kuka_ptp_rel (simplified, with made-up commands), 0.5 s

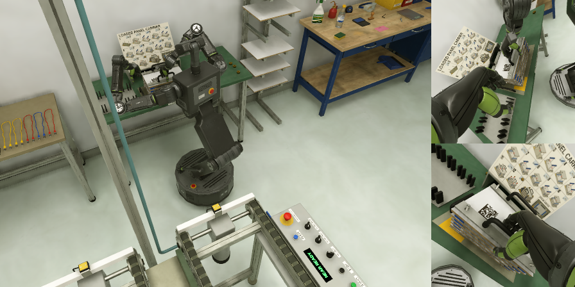R joints 122 9 -105 121 79 -82 120, 377 29 1025, 0 1 -100, 99 -12 0, 50, tips 15 14 125, 21 79 125, 4 79 125, -13 80 122, -27 82 110. L joints 72 69 -26 114 117 -100 -11, 341 276 1164, 0 0 -100, -43 90 0, 50, tips 15 -15 124, 21 -79 125, 4 -79 125, -13 -80 121, -28 -81 110. Torso joints 408. Base. Camera -1396 1066 2442, 52 -45 -73, -66 -75 -1

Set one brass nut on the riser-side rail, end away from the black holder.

R: PTP_REL {A1 4.35, A2 3.11, A3 3.64, A4 -0.44, A5 5.76, A6 -1.37, A7 -4.72}
R: GRIP(50.1)
L: PTP_REL {A1 0.33, A2 -0.18, A3 -0.04, A4 -0.06, A5 0.03, A6 -0.21, A7 0.22}
L: GRIP(49.7)
SET_torso({t1 -1.1})
